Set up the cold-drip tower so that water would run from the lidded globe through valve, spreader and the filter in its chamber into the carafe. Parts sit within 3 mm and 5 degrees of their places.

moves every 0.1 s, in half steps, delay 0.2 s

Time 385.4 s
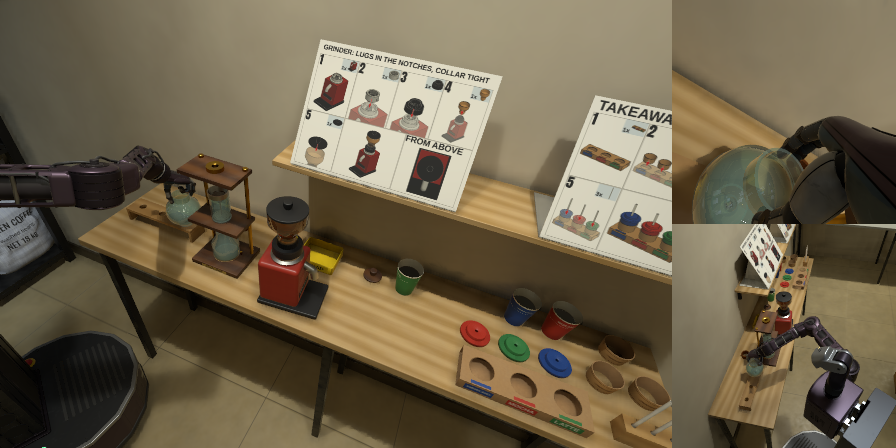C539 R395673482500600500560500580051t513508605i520573605m505572605r492534553l482533548e393607400

R500420498500496500500r500500498l500500498
R507410493500486500500e504440475
R514404485500474500500r500500498l500500498
R519396483500468500500
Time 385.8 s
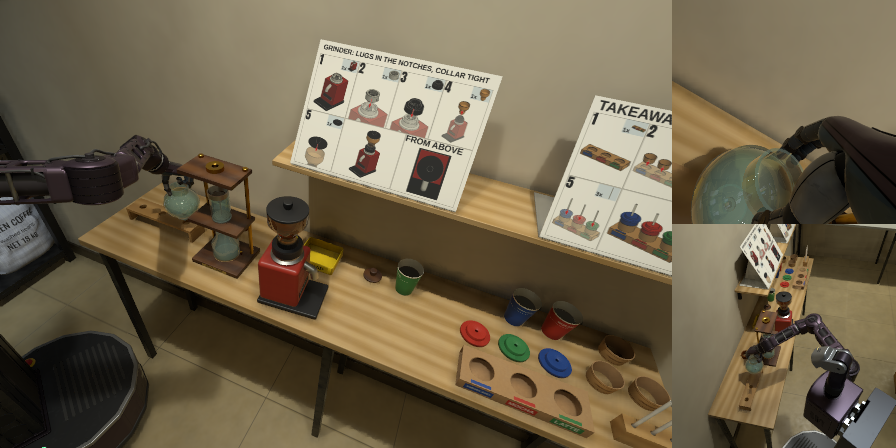C539 R396661482500600500558500581051t513507604i520571605m506571605r492534551l483533546e393599397

R519390483500470500500
R514386487500478500500i499489499r500501498l500501499
R507384493e491446485
R501382496500500500500e488444492
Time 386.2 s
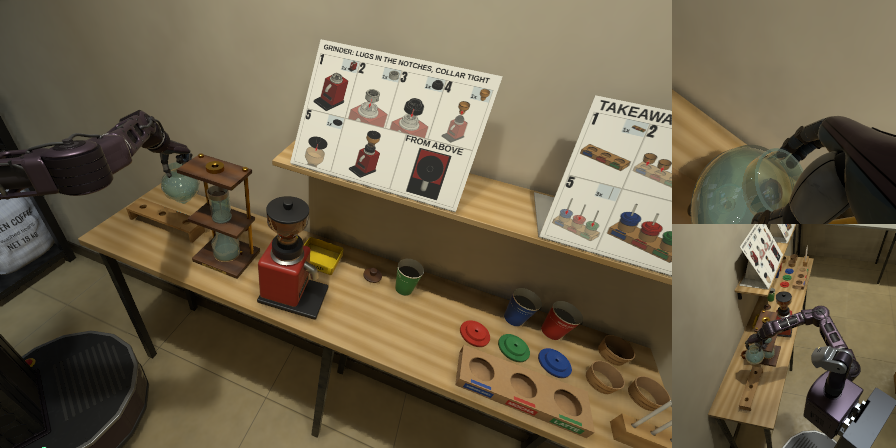C539 R400640478500600500540500592051t513507604i520571605m506571605r492534549l482533544e393588389

R502382498500506500500e486444500
R507382493500508500500e484446501
R520386486500510498500
R536394476500512498500
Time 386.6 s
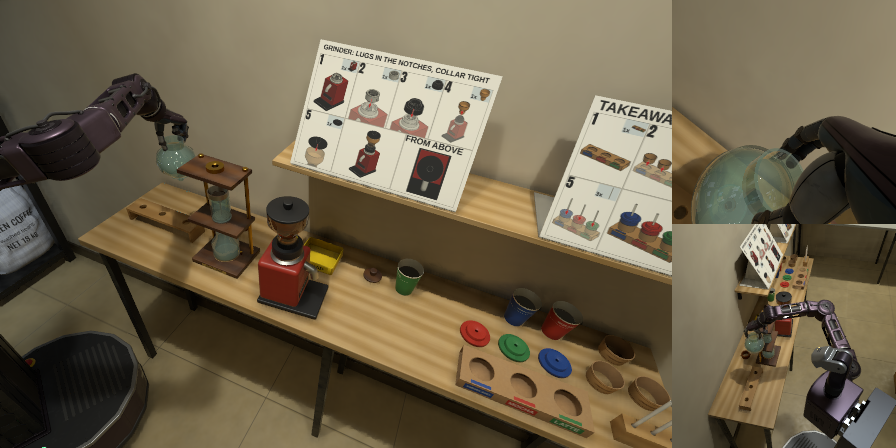C539 R402614477500600500541500591051t513507604i520571605m506571605r492535548l482534543e391577388

R553408465498514500500
R568424456500516500500e486464488
R579436450500516500500e485466486
R582446447500514498500e486470490
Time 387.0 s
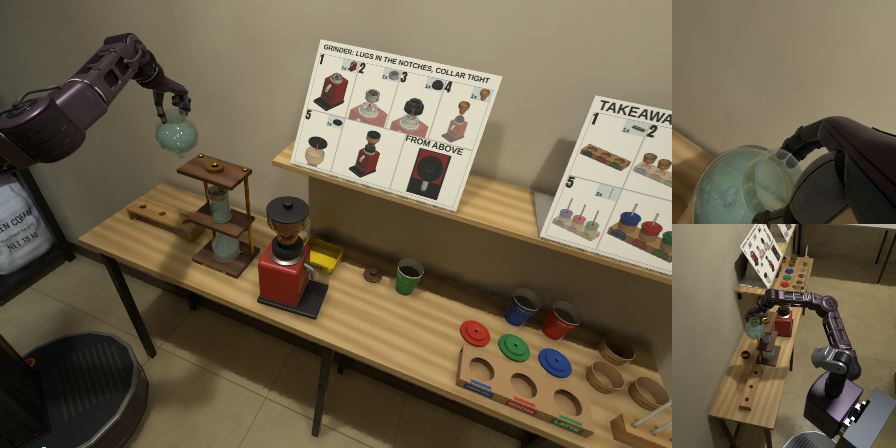C539 R410596472500600500548500588051t513507604i520571605m506571605r492535548l482534543e388570387

R579454450500514498500e490480500
R570470456500514498500e496492503
R553496467500510498500e504508499
R535520478500506498500e507514493
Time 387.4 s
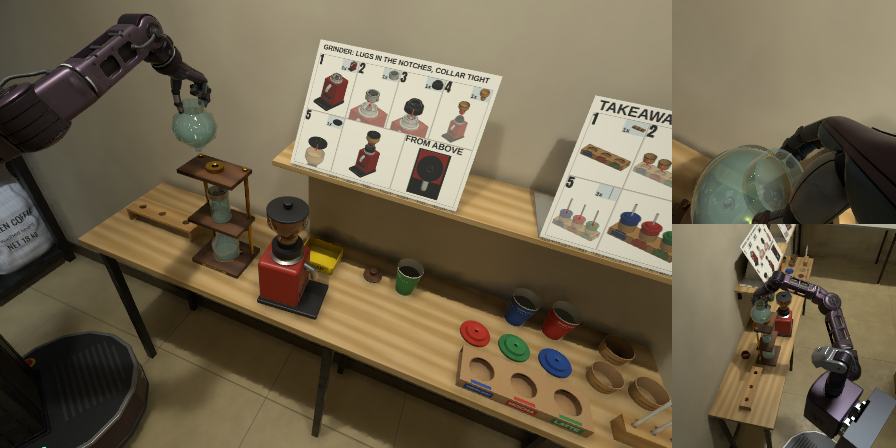C539 R427586461500600500557500582051t512507604i520571605m506571605r492535548l482534543e386566386

R516534489e508516486
R503530495500502500500
R498516498
hold
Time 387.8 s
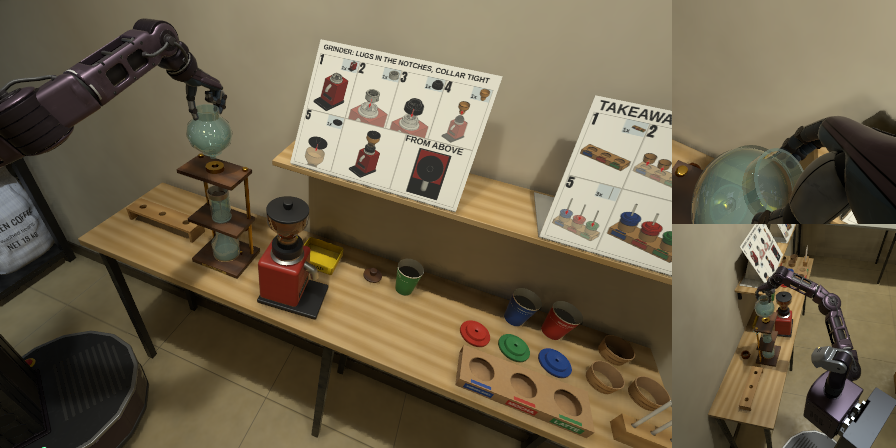C539 R434591457500600500560500580051t512507604i520571605m506571605r492535548l482534543e387568384

hold
hold
hold
hold
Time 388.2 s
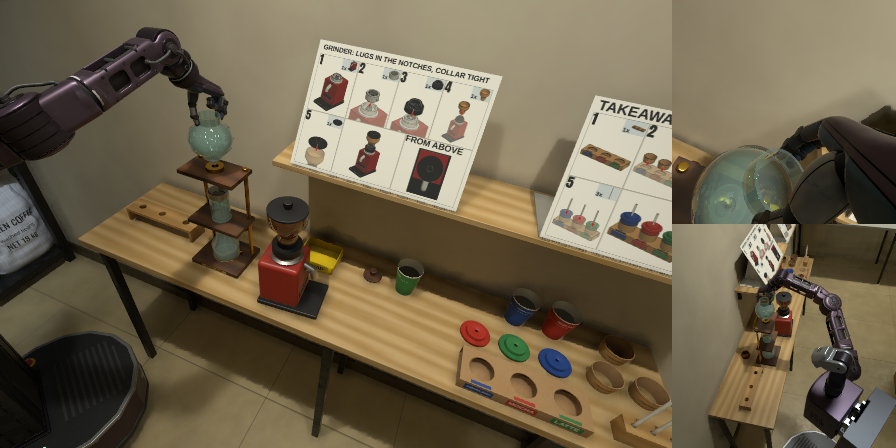C539 R435592457500600500560500580051t512507604i520571605m506571605r492535548l482534543e388569384

R494496501
hold
hold
hold
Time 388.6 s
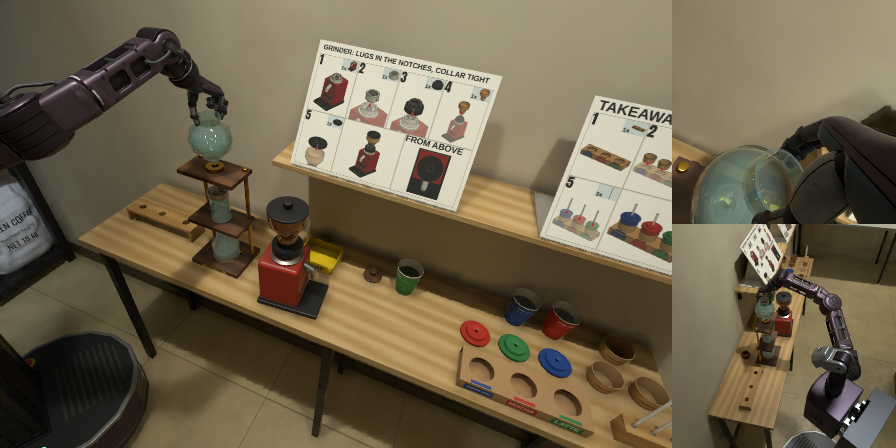C539 R434592457500600500560500580051t512507604i520571605m506571605r492535548l482534543e388569384

R498504498
R499512496
R500518498
R498518498
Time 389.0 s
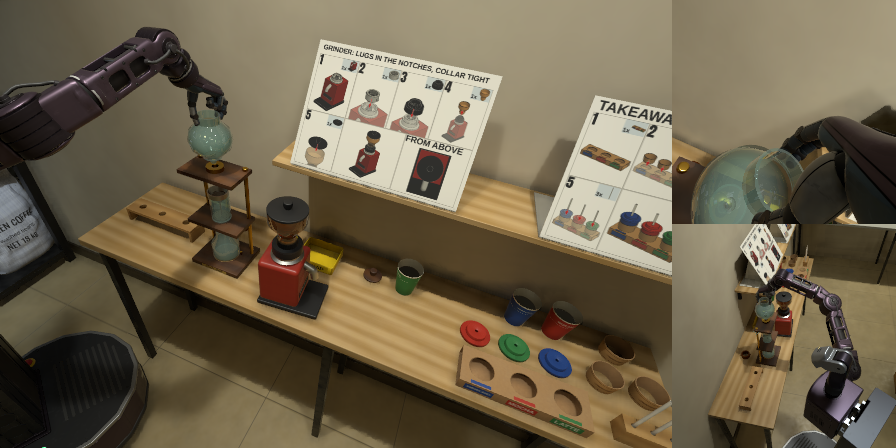C539 R435593457500600500560500580051t512507604i520571605m506571605r492535548l482534543e388569383

R494522501
R490522502
R492514501
R494504501
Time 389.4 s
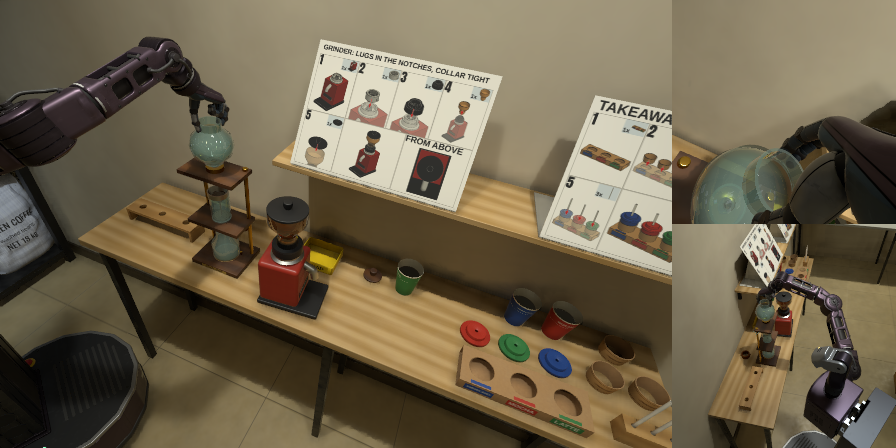C539 R435598457500600500560500580051t512507604i520571605m506571605r492535548l482534543e389572382

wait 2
Rt501518498i499492499m500491498r500501500
R496498501t500506500i500497500m500497500
Rt500499500i500501500m500501500r500499500
Rt500497500i500503500m500503500r500499500
Rt500495500i500505500m500505500
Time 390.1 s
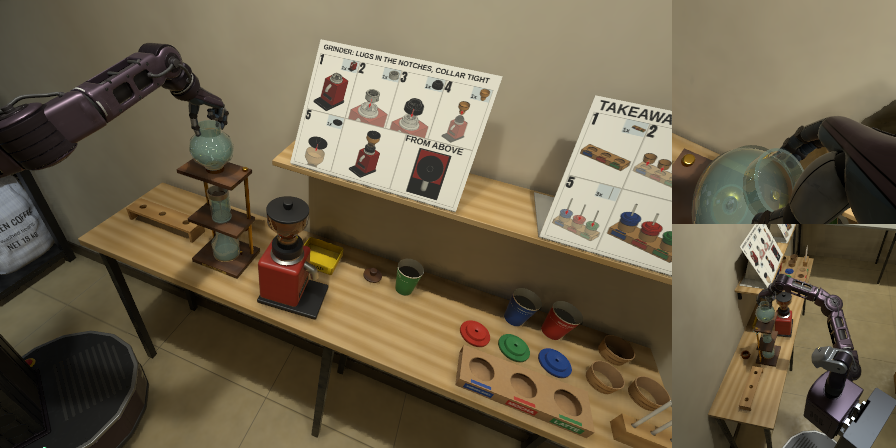C539 R434599457500600500560500580053t512506604i520572605m506572605r492535548l482534543e389572382

Rt500488500i500512500m500513500r500500502l500499502
Rt500490500i500509500m500509500r500499505l500499504
R498498500t501495500
R498486500
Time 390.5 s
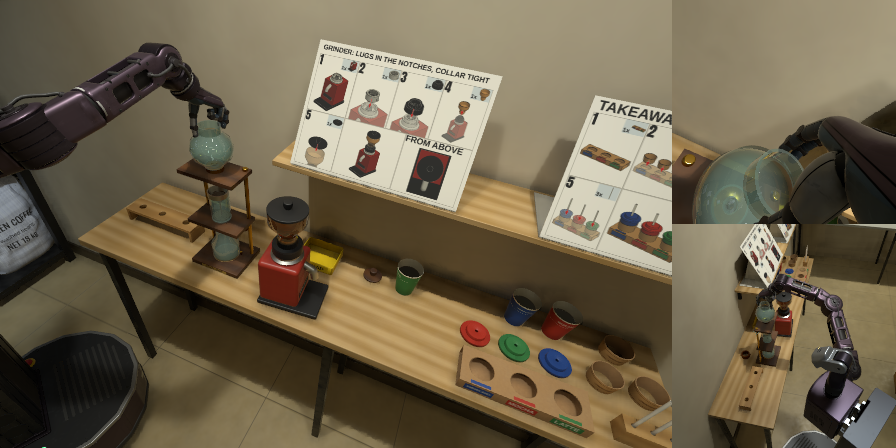C539 R434599457500600500560500580076t512494605i520583605m506583605r492534551l482533546e389572382

R496468501r500500502l500500501
R493454493t500501500l500500501
R489448484502500498500r500500502l500500501
R485462462506500497500l500500501
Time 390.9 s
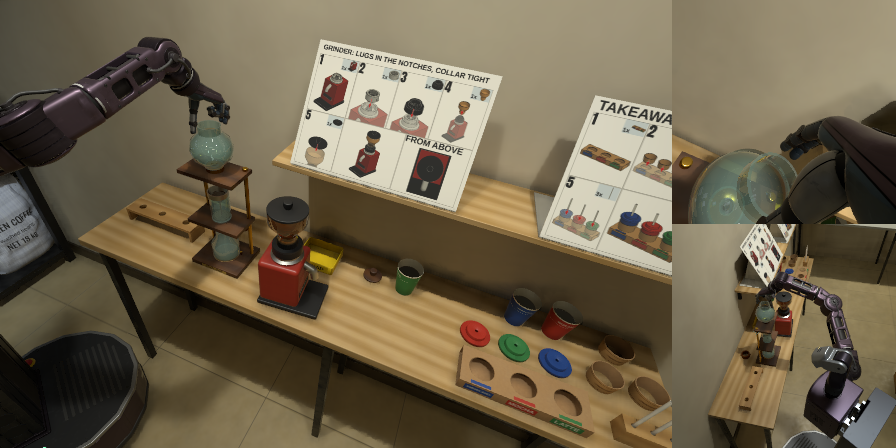C539 R434594457500600500560500580076t513495605i520583605m506583605r492533553l482533548e388570383

R479486437511500496500r500500502l501500502e495504414
R473508413514500498500
R467516400516500497500
R463520399518500497500
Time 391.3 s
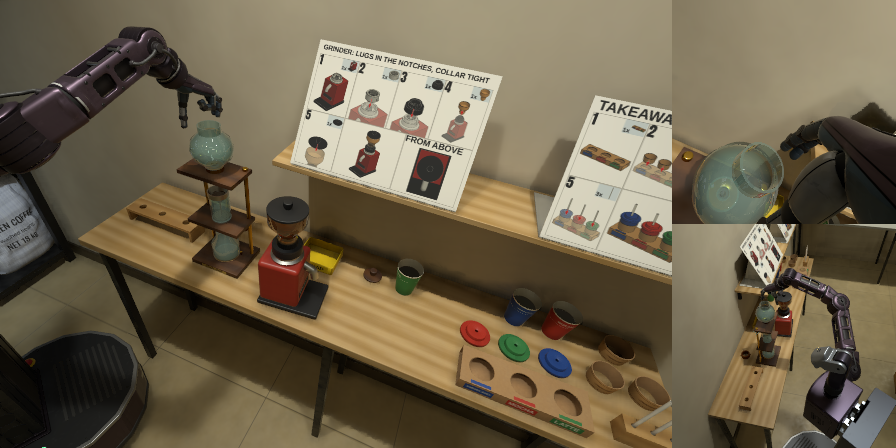C539 R431590445502600507560493580075t513496605i520583605m506583605r492533556l482533550e387571368

R463520399517498495500
R463520399517498495500
R465522399516498497500
R468520408514498498500
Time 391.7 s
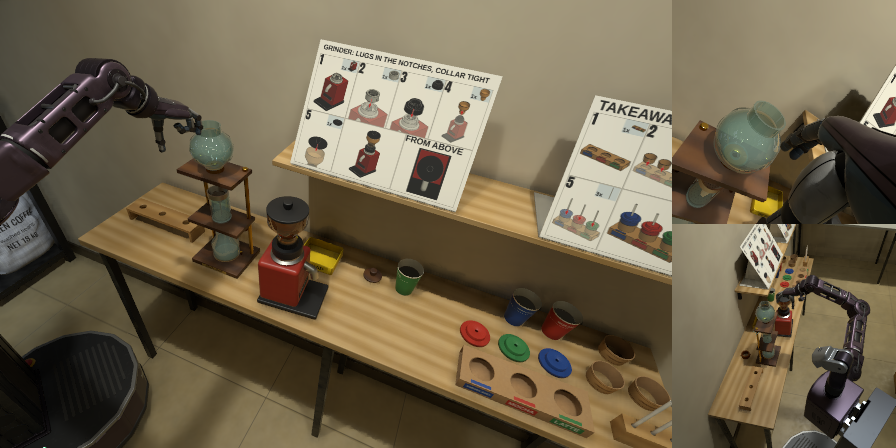C539 R425594425506598519559481578075t513496605i520583605m506583605r492533556l483533550e382583343

R475516425512498498500
R481510450508500499500
hold
hold
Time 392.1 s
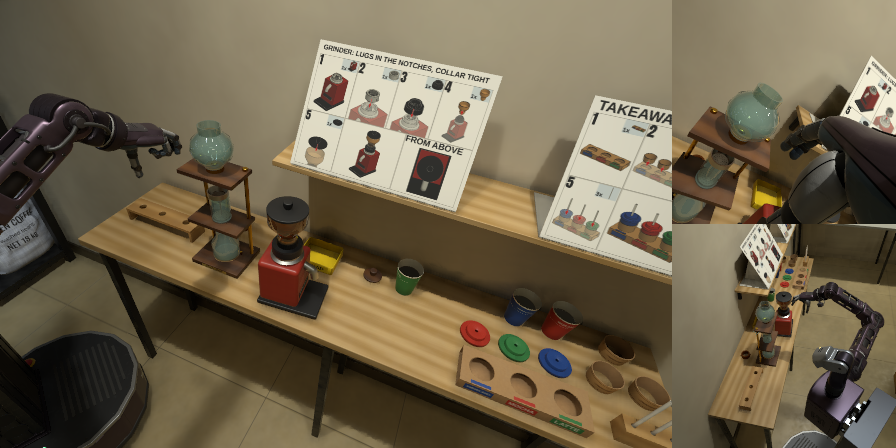C539 R420598409508596528558473576075t513496605i520583605m506583605r492533556l483533550e373594329

R501500504
hold
R498500500
hold
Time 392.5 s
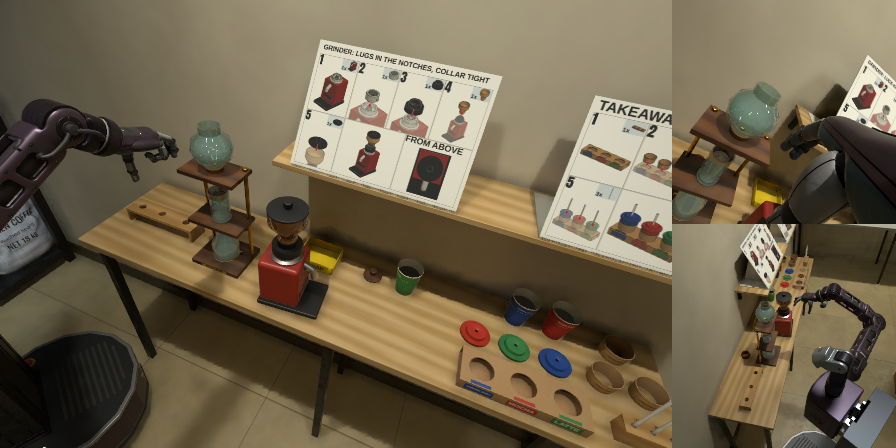C539 R420598408508596528558473576075t513496605i520583605m506583605r492533556l483533550e373595328

hold
R498500502
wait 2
B501499501
B502495502
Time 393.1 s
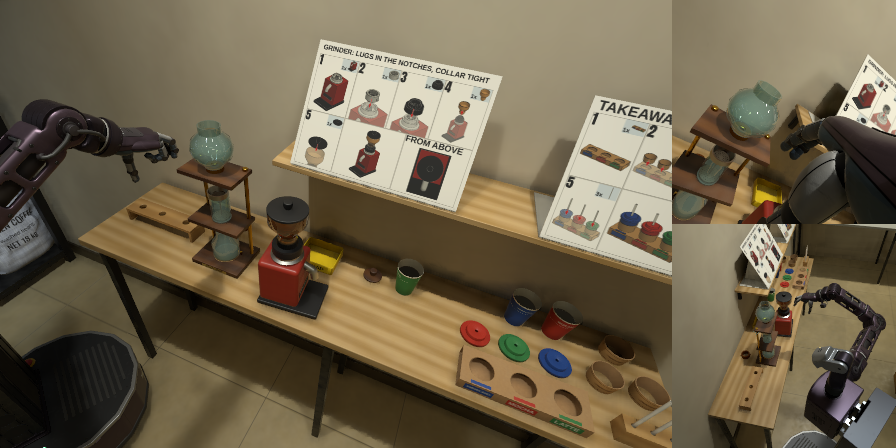C539 R420598408508596528558473577075t513496605i520583605m506583605r492533556l483533550e373595328

B504488504
B506482507
B509476509
B511470511
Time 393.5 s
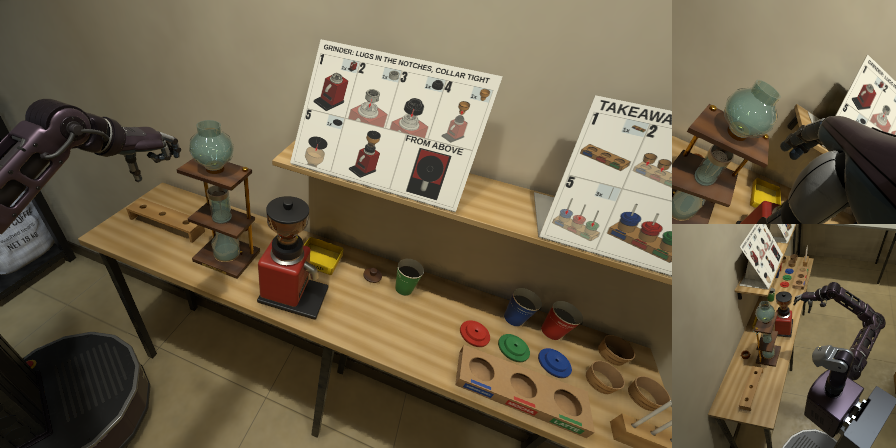C539 R423598408507596528557473577075t513496605i520583605m506583605r492533556l483533550e378595327

B513464513
R501500504 B515460515
B517456517
B518452519
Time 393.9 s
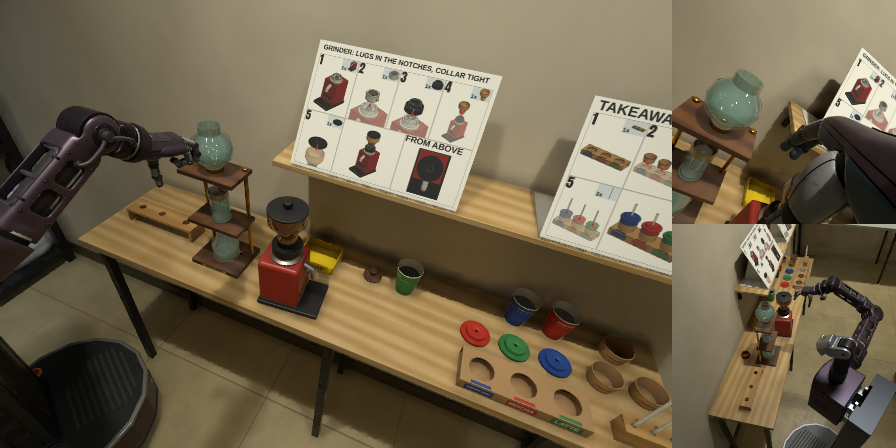C539 R436598405506596529555473579075t513496605i520583605m506583605r492533556l483533550e394595323

B520448520
B521444521
B522441522
B522441522
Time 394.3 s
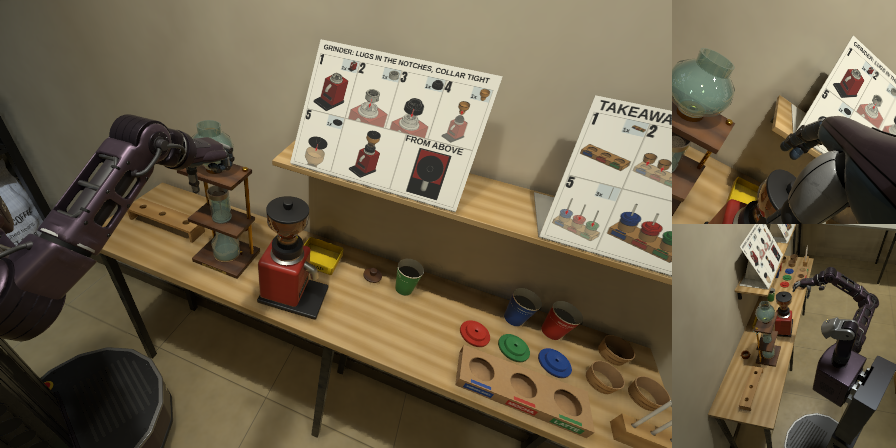C539 R456598403505596529550473582075t513496605i520583605m506583605r492533556l483533550e418595318

B523440523
B523440523
B523439523
B523439523
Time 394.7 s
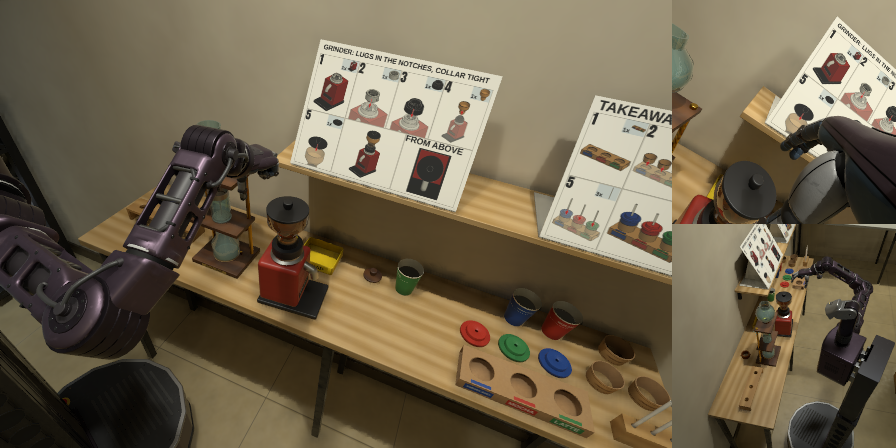C539 R479598401503596529544473585075t513496605i520583605m506583605r492533556l483533550e447595314

B523441523
B522443522
B521446520
B519449519
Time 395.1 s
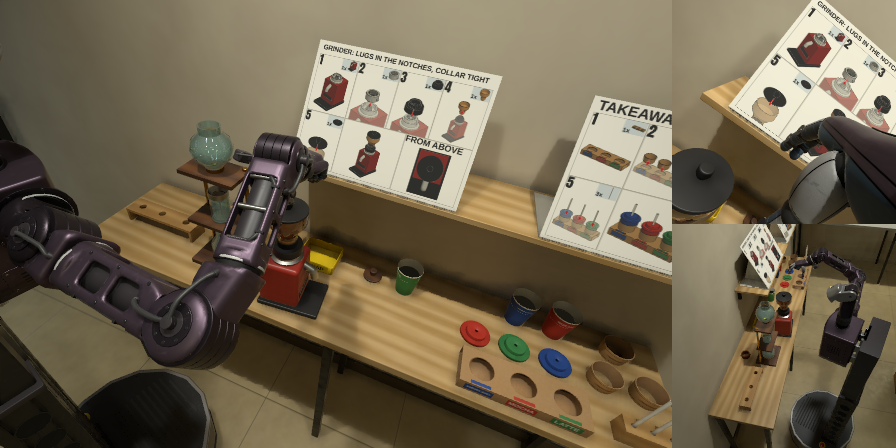C539 R502598401500596529539473588075t513496605i520583605m506583605r492533556l483533550e476595313

B518453518
B516457517
B514462514
B512467512
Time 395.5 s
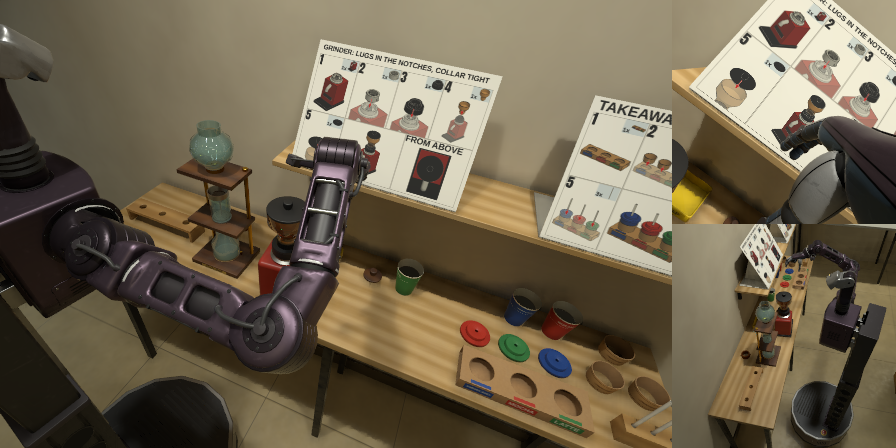C539 R521598402499596529534473590075t513496605i520583605m506583605r492533556l483533550e499595313

B510473510
B508479508
B506484506
B503491504
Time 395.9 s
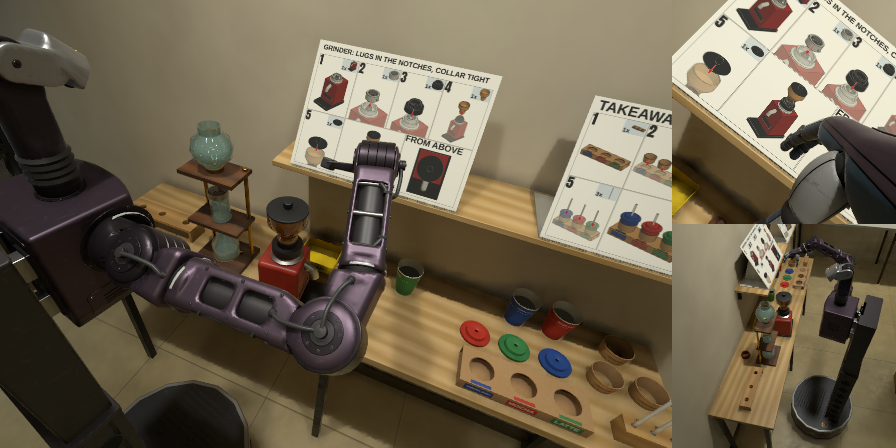C539 R531598404498596529531473591075t513496605i520583605m506583605r492533556l483533550e513595313

hold
hold
R494520499498500500500t500502500i500497500m500498500
R499550496496502501500t500511500i500487500m500488500
